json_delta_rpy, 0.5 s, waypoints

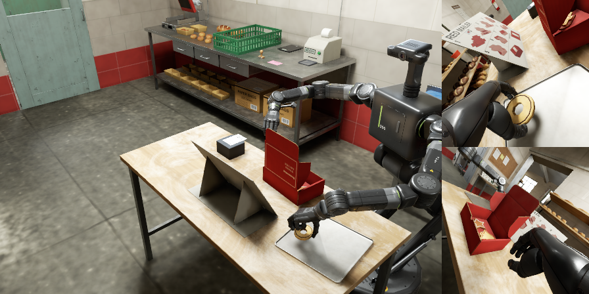R 490 -335 972, 22 36 -91, 48 77 42, 10, tips 15 34 124, 21 59 125, 4 59 125, -12 60 121, -27 62 110. L 634 253 886, 1 -1 -100, -60 80 -1, 65, tips 15 -10 124, 24 -90 125, 7 -89 125, -10 -43 56, -22 -41 51. Base. Camera 1229 1161 1879, -25 -83 -50, -95 31 -4

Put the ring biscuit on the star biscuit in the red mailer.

{"right": {"position": {"x": -0.9, "y": 0.2, "z": 0.6}, "rotation": {"roll": 0.0, "pitch": -0.1, "yaw": 0.0}, "thumb": {"thumb_x": -0.1, "thumb_y": 0.4, "thumb_z": -0.5}, "index": {"index_x": 0.0, "index_y": 0.5, "index_z": -0.5}, "middle": {"middle_x": 0.0, "middle_y": 0.2, "middle_z": 0.1}, "ring": {"ring_x": 0.0, "ring_y": -0.1, "ring_z": 0.0}, "little": {"little_x": -0.1, "little_y": -0.1, "little_z": 0.0}}, "left": {"position": {"x": -106.0, "y": -62.3, "z": 22.6}, "rotation": {"roll": -0.1, "pitch": -0.1, "yaw": 4.0}, "grip": 0.51, "thumb": {"thumb_x": 1.0, "thumb_y": -14.9, "thumb_z": -1.0}, "index": {"index_x": 0.0, "index_y": 9.0, "index_z": 0.0}, "middle": {"middle_x": -1.0, "middle_y": 7.9, "middle_z": 0.0}, "ring": {"ring_x": -0.5, "ring_y": 0.5, "ring_z": 0.6}, "little": {"little_x": 0.4, "little_y": 0.0, "little_z": 0.0}}, "base": {"forward": 0.0, "left": -0.1, "turn_left": 0.0}}
